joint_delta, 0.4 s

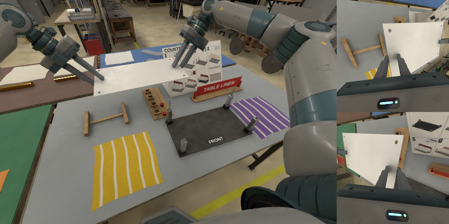R joints 105 45 -96 71 -52 84 24, 700 -262 250, -2 54 -84, 4 -84 -54, 30. L joints 87 34 -63 84 -76 88 55, 686 109 251, 3 -53 -85, 4 -85 53, 31. Torso joints 647. Base. Camera 135 -26 554, 66 -22 -72, -31 -95 0

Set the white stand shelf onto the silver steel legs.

R523603497542499547467492 L513434485573478463623491 B500500500
